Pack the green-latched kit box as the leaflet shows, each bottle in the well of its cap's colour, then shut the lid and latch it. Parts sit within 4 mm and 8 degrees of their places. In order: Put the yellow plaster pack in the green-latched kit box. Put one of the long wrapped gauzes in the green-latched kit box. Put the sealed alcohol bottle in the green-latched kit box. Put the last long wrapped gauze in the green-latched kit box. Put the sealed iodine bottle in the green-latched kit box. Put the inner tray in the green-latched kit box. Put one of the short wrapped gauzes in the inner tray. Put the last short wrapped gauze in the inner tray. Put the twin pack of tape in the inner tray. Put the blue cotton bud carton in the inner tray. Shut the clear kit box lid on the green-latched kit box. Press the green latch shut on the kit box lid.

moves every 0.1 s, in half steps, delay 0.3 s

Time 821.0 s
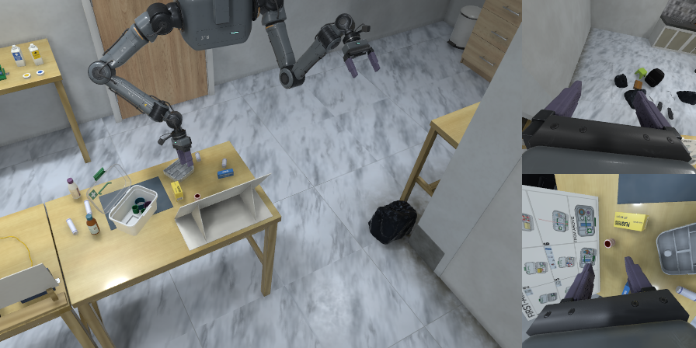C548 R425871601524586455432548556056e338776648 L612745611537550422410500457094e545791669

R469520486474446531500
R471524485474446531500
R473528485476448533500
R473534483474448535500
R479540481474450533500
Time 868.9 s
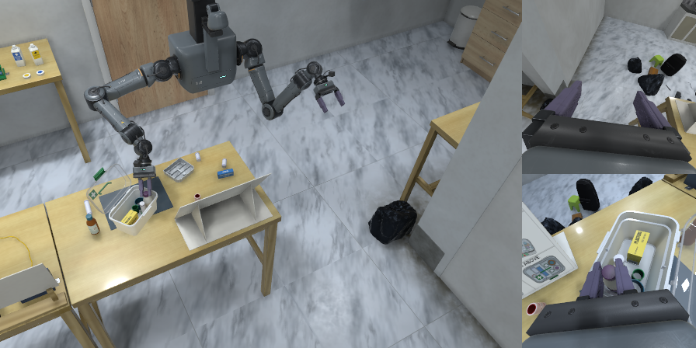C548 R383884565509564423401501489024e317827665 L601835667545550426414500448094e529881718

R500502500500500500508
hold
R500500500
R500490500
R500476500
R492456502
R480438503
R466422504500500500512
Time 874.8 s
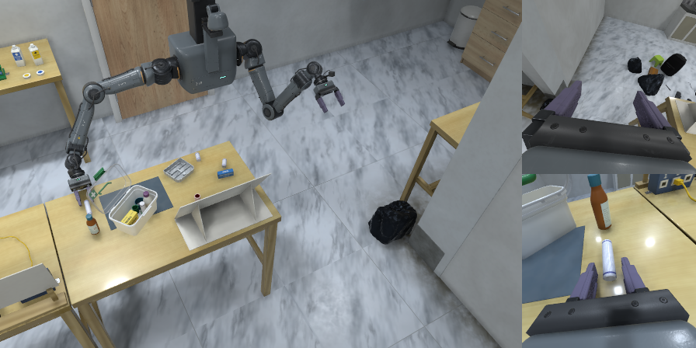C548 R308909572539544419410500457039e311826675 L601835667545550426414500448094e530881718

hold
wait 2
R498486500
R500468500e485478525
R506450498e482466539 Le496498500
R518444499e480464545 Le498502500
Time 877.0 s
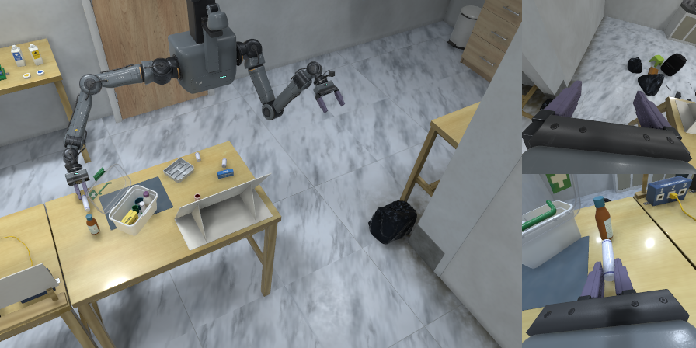C548 R308899572539544419410500457022e307820683 L601835667545550426414500448094e529881717

R500464500e500462500 L500464500e498464500
R500456500e500456502 L500458500e502458500
R500450500e498454506 L500452500e508456500
R500450500e498454508 L500450500e510456501
R500458500e498458504 L500456500e504458500
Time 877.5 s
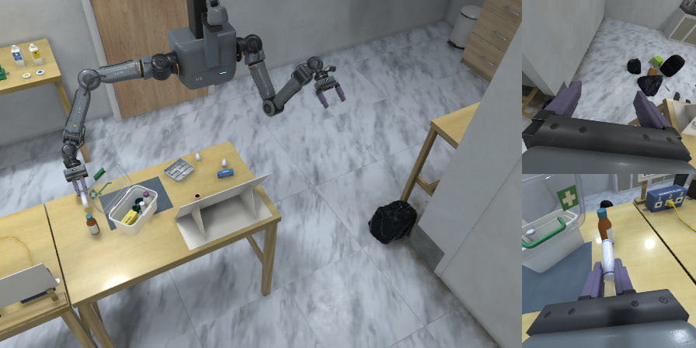C548 R308890572539544419410500457022e307811683 L601825667545550426414500448094e530872718

R502460500e500460500 L500462500e498460500
R500460500e500460498 L500462500e496460500
R500460500e500458498 L500460498e498460500
R500458498e500458500 L500458500e500458500
R500458500e500458500 L500456500e500458500
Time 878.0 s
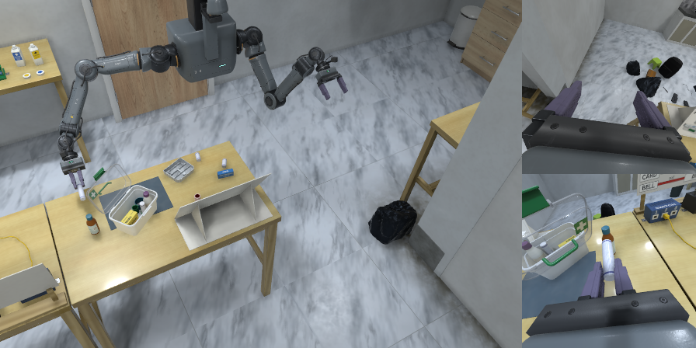C548 R308877572539544419410500457022e307799684 L601813667545550426414500448094e531860718

R500456500e500456502 L500456500e500458500
R500460500e500458500 L500460500e498460500
R500460500e500458500 L500460500e500460500
R500462500e500460500 L500460500e500460500
R500458500e500458500 L500458500e500460500
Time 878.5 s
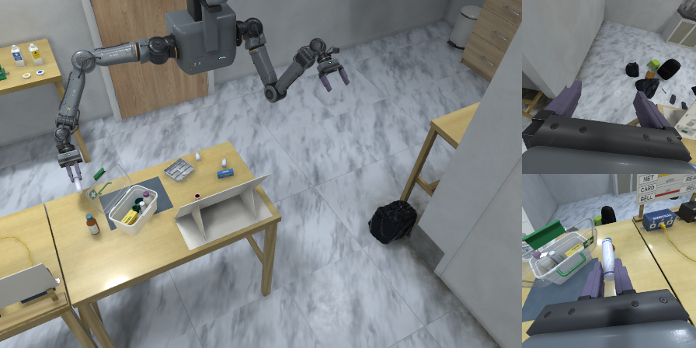C548 R308865572539544419410500457022e307787684 L601801667545550426414500448094e531848718

R500460500e500458500 L500460500e498460500
R500460500e500460500 L500460500e498460500
R502458500e500458500 L500460500e500460500
R500460500e500458502 L500460500e502460500
R500460500e500460502 L500460500e500460500
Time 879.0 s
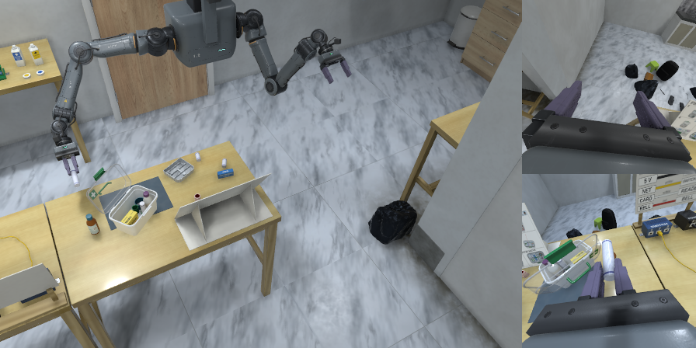C548 R308854572539544419410500457022e307776684 L601790667545550426414500448094e531837718

R500460500e500460500 L500460500e498460500
R500460500e500458500 L500460500e498460500
R500460500e500460498 L500460500e500460500
R500460500e500460500 L500460500e500460500
R500462498e500460500 L500462500e498460500
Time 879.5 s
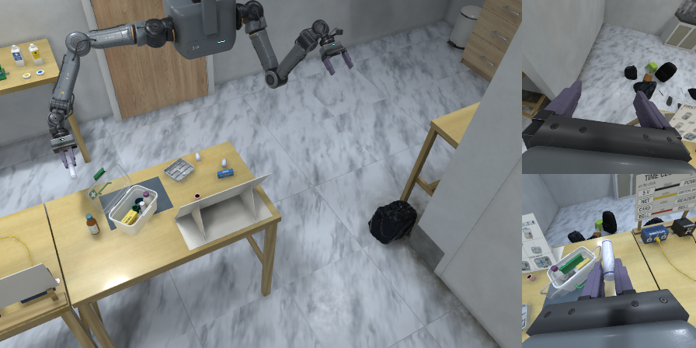C548 R308843572539544419410500457022e307764684 L601778667545550426414500448094e531826718

R500460498e500460498 L500462500e498460500
R500464500e500460498 L500464500e496462500
R500472502e502464494 L500470500e492464500
R500478500e502474494 L500478500e492474500
R498488500e500486498 L500488500e498486500
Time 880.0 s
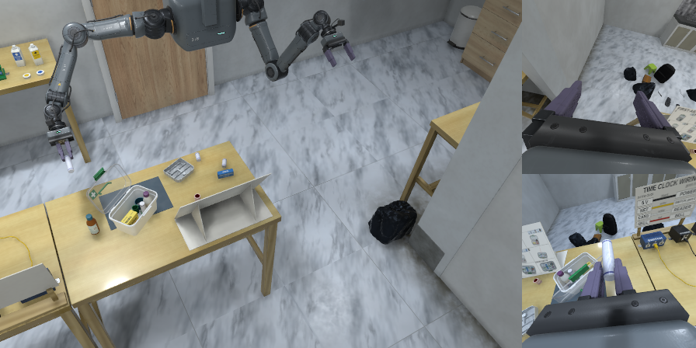C548 R308832572539544419410500457022e307753684 L601767667545550426414500448094e530815718

hold
hold
R500498500 L500498500
hold
hold
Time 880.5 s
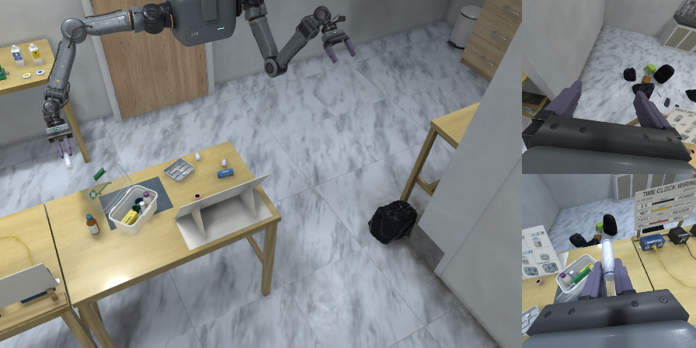C548 R308829572539544419410500457022e307750683 L601765667545550426414500448094e529811718

B501500500
B506500500
B513500500
B521500501
B529500501
B537501501
B544501501
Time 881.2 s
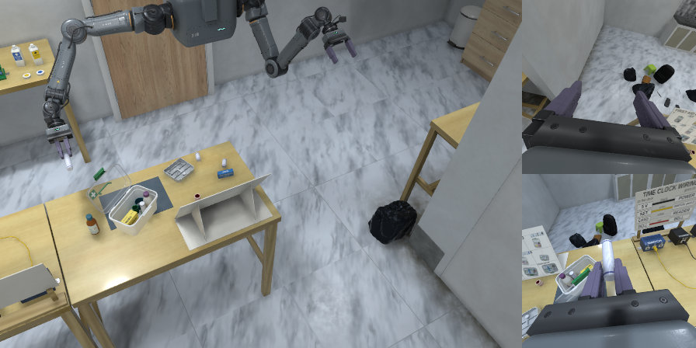C548 R310829569539544419410500457022e310750678 L603765663545550426414500448094e532811713

B550501501
B554500501
B559500501
B563501501
B566501502
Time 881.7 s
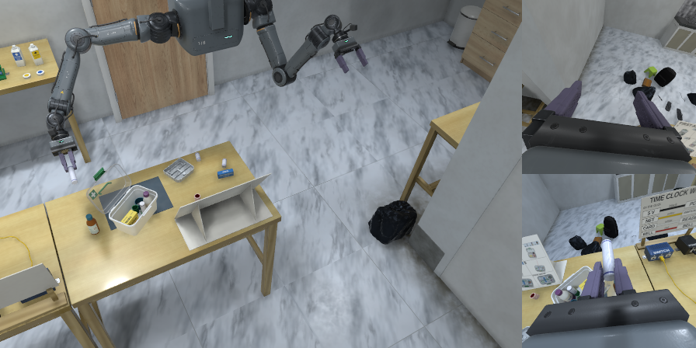C548 R321829547539544419410500456022e321750655 L614764643545550426415500448094e543811691

B567501502
B568501501
B569501501
B568501502
B566501502
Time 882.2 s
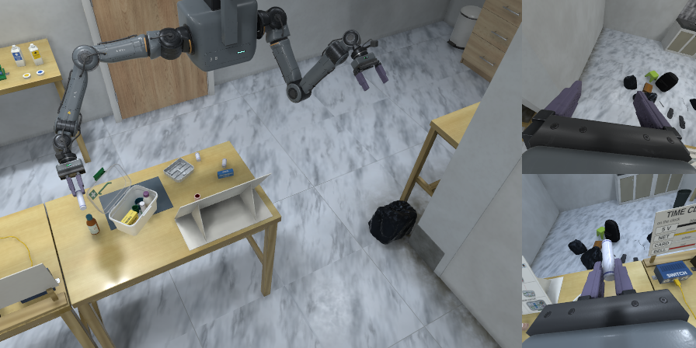C548 R339829514540544419410500456022e338750622 L631764612545550426415500448094e560811658

B563500501
B559500501
B554501501
B549501501
B543501501
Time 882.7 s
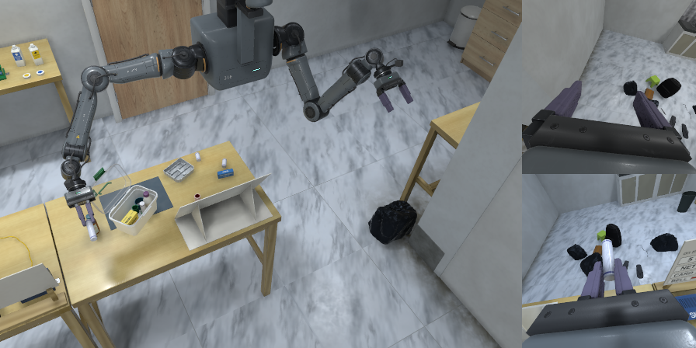C548 R357829480540544420411500455022e355750588 L648764579546550426415500447094e577811626

B536500501
B529500501
B521500501
B513500500
hold
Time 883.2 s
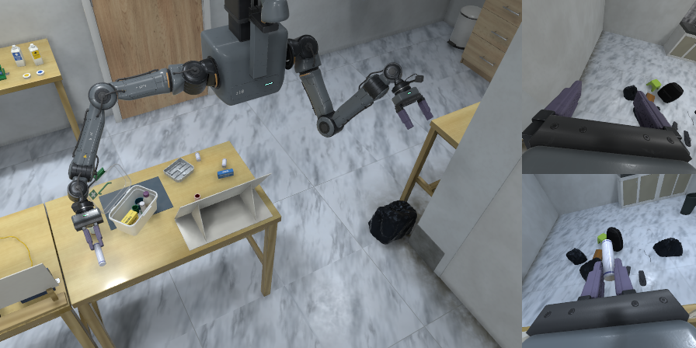C548 R369829458541544420411500455022e366750568 L660764558546550426415500447094e588811607

hold
hold
hold
hold
R500492508502500502500
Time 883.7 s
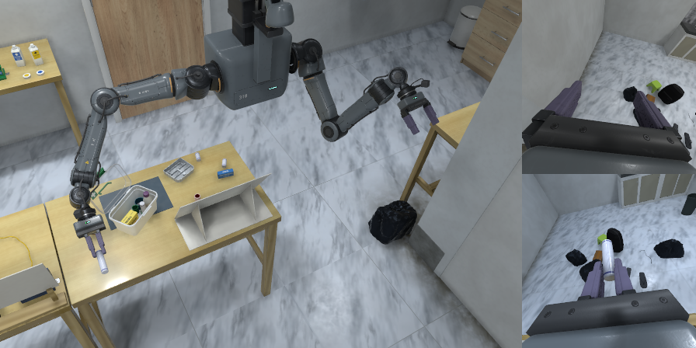C548 R371829454541544420411500455022e368750565 L662765555546550427415500447094e589811604

R499488522504498504500
R496502548512496509500
R498522574519494515500
R497536594527492521500
R497542606535490526500
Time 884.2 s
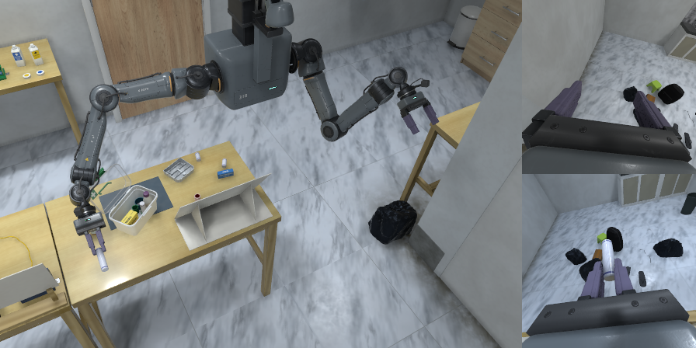C548 R371828458540547421411499454022e366746570 L662764554546550427415500447094e589811604

R496546612541490530500
R494548614542488532500e507444518
R494548616544488534500e510454506
R494548616546488536500
R494548618548486536500
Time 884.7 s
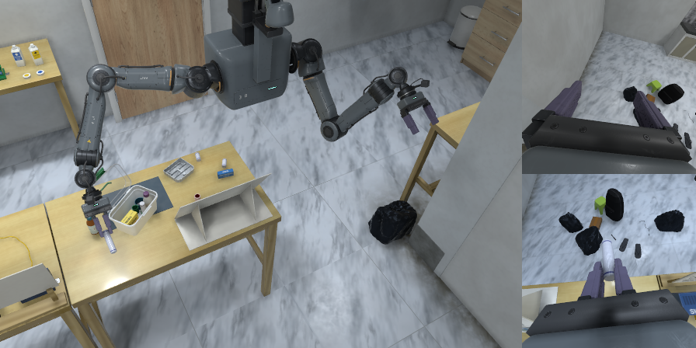C548 R369839486530576443416493446022e366730579 L662764554546550427415500447094e589811604

R494546618548486536500
R492544616546488536500
R492542618544490536500
R494542616542490534500e504522464
R498540614540490532500e502536462
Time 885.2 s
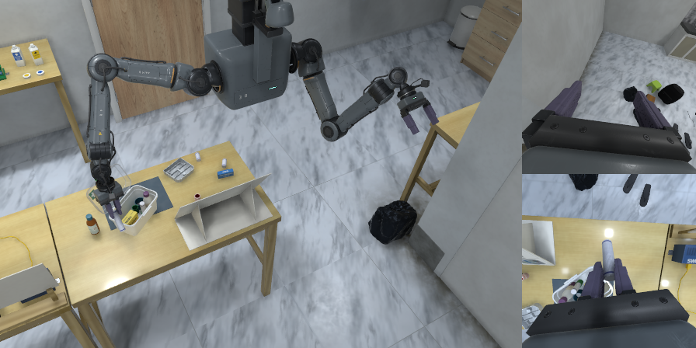C548 R368851518504599484427492433022e370722574 L662764554546550427415500447094e590811604

R500538612537490528500e502544462
R501536604531492526500e500548468
R504532588521496517500
R507530566512498509500
R506528542506498504500
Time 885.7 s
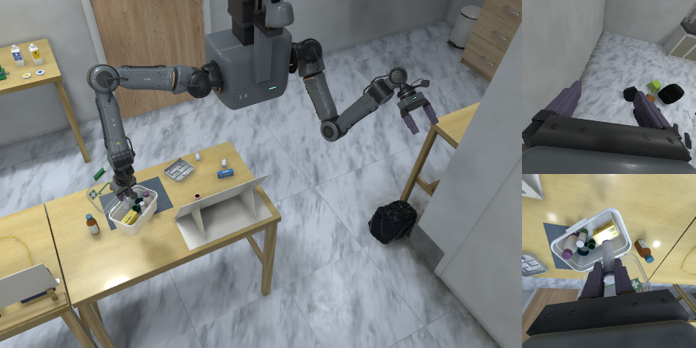C548 R367862549474595520436498424022e371730564 L662764554546550427415500447094e590811604

R505524524
R503516510
hold
R500500500
hold
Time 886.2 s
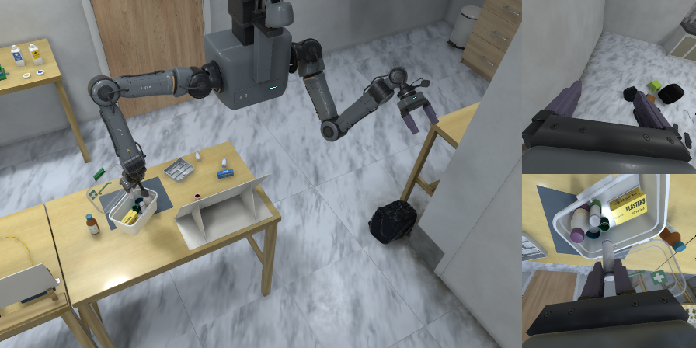C548 R368869563467591527437500422022e371736561 L662764554546550427415500447094e590811604

R500502500
R500516502500502502500
R498534502
R500550502
R500560500
R500554500
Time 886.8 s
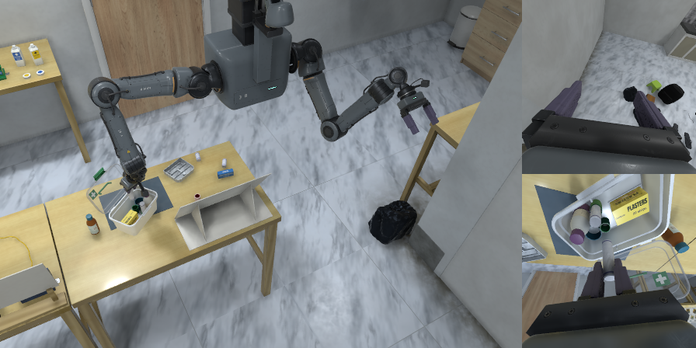C548 R368872563467590527436500423022e371740560 L662764554546550427415500447094e590811604

R500538500
R500518500
R500506500
hold
hold
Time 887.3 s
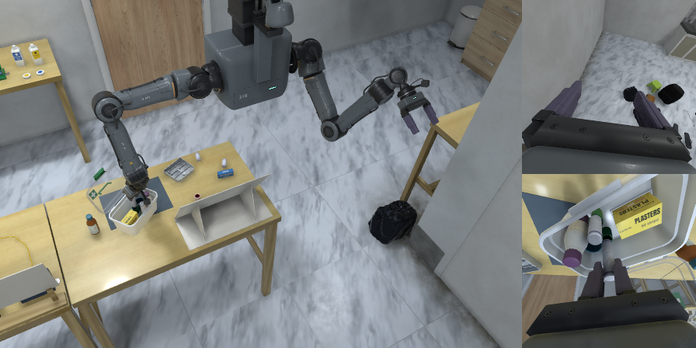C548 R368885564467590527437500423022e371751557 L662764554546550427415500447094e590811604

hold
R500502500
R498506500
R498508500
R500510500
R502510500
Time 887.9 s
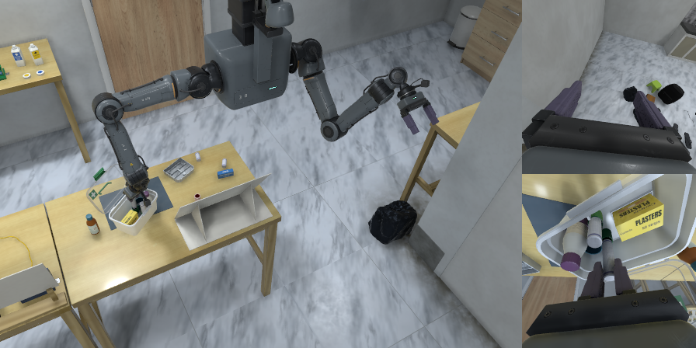C548 R367886563467590527437500423022e372752557 L662764554546550427415500447094e590811604

R502510500
R500512500
R498510500
R500510500
R500510500
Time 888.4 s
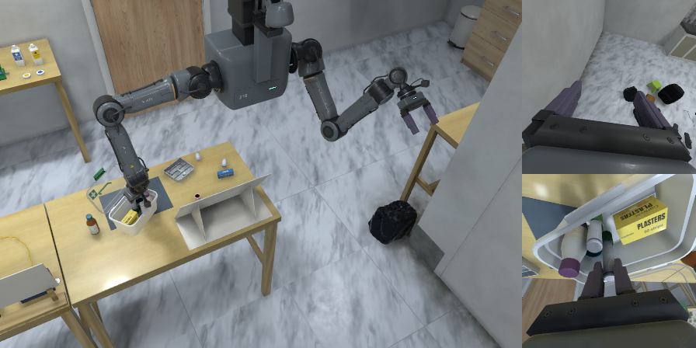C548 R368889563467590527437500423022e372754556 L662764554546550427415500447094e590811604

R500510500
R500508500
R500508500
R500510500
R500510500
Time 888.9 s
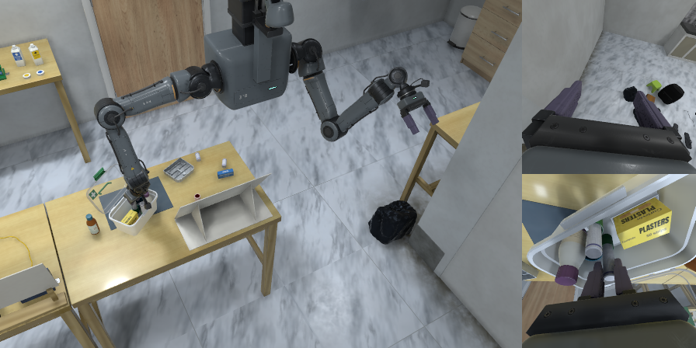C548 R368892563467590527436500423022e372757556 L662764554546550427415500447094e590811604

R500510500
R500510500
R500508500
R500504500
R500502500
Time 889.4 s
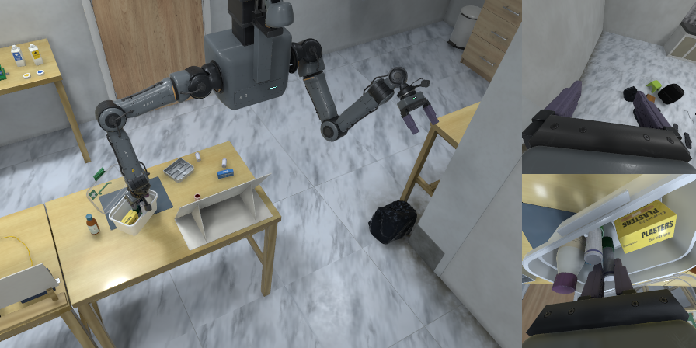C548 R368895563467590527436500423022e373759556 L662764554546550427415500447094e590811604

hold
hold
R500502500500500498510
R500502500500500498508
hold
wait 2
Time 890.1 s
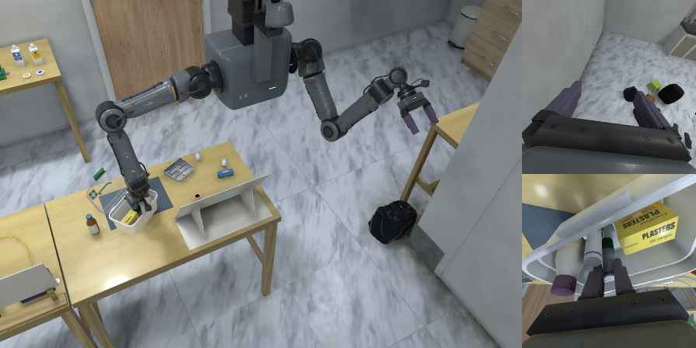C548 R367895563468591527436501423022e373760556 L662764554546550427415500447094e589811604

hold
R500492500
R500476500
R498460496496510504500
R497448488490526505500
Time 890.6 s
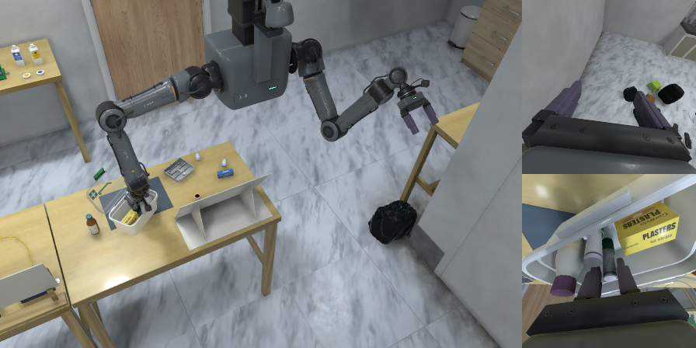C548 R368894564468591527437500423030e373759556 L662764554546550427415500447094e590811604

R495442484486540507518
R493442482481552511500
R493446482479558511500
R493448484481560511500
R491450484481560511500
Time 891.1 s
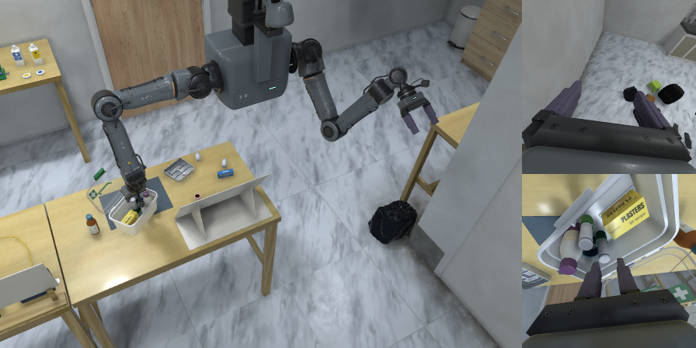C548 R366880560469592526417488445030e371745558 L662764554546550427415500447094e589811604

R491454486481560511500e495460526
R489456485481560511500
R487458485481560511500
R485460485483560511500
R483464483485562511500
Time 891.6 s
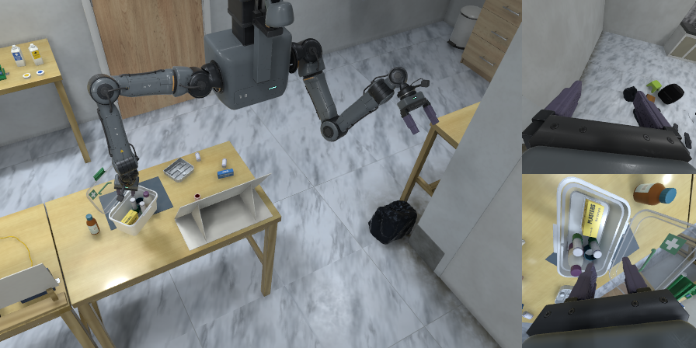C548 R364867556475593525404473503048e370733564 L662764554546550427415500447094e589811604

R479466483485562511500
R477470483483560511500
R473474483486560509500
R471480481486562509500
R467484478487562511500e495502514
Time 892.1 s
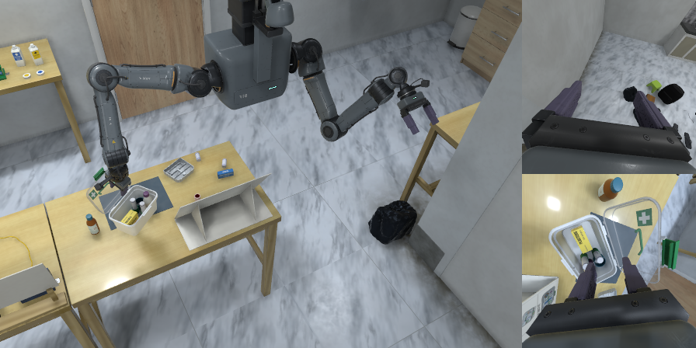C548 R359857551479595524426469560048e370725570 L662764554546550427415500447094e589811604

R467490480488562509500e493510514
R467494478488562509500
R463496480490562509500
R465502478490562509500
R465504478490562509500
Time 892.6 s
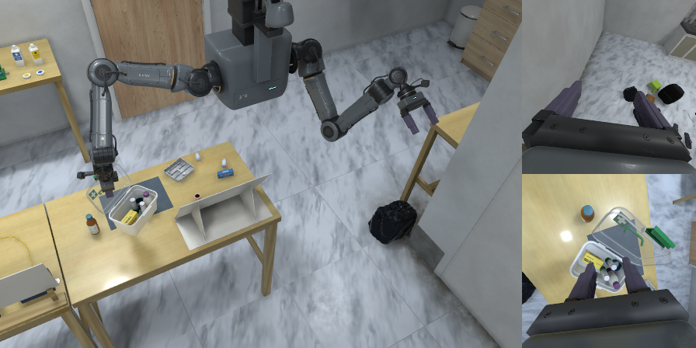C548 R350853545484596523477474594048e369726574 L662764554546550427415500447094e590811604

R465506478490562509500
R463508480492562510500
R463512480492562510500
R463516480492562510500
R463520482494562508500
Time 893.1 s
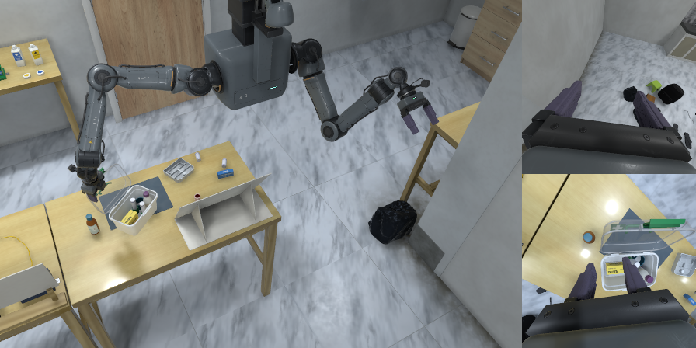C548 R340854540489597522538484591048e368731572 L662764554546550427415500447094e590811604

R463526484494562508500
R467532484494562510500
R469538488496562510500
R474546495496564508500
R480554501496564508500
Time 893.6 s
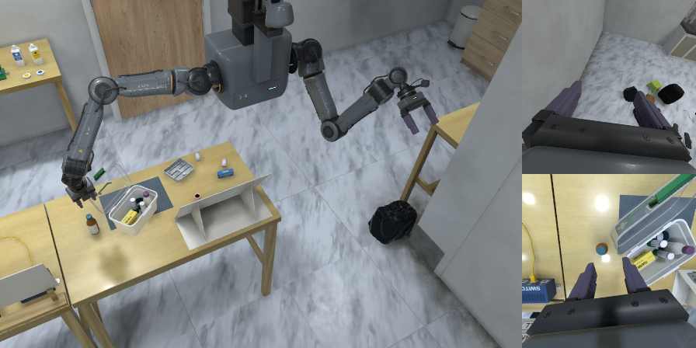C548 R329860535494598521584494553048e368742566 L662764554546550427415500447094e590811604

R488560507496556508500
R497564512498544506500
R501558512498528504500
R502546506
R500528504
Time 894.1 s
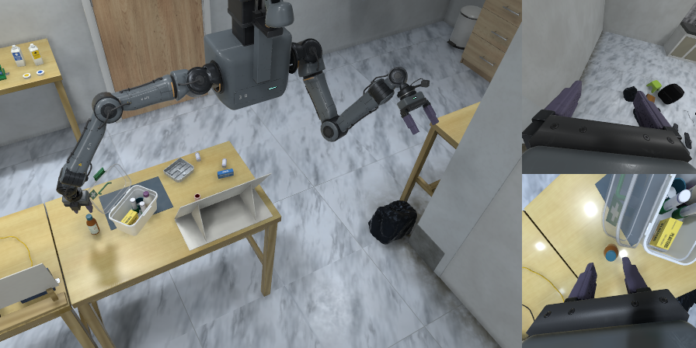C548 R325876535499598520600501501048e371755558 L662764554546550427415500447094e590811604

R500512502500500500500
hold
hold
hold
R488490493
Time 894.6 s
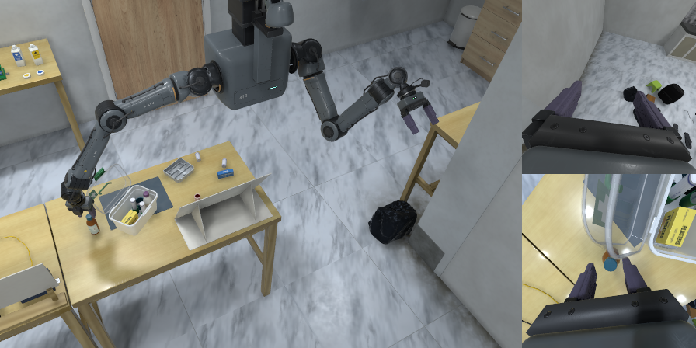C548 R325883536499598519600502496048e373759556 L662764554546550427415500447094e590811604

R481478485
R491466474498500500500
R507464472496500498500
R514488503
R514518533
R510534531
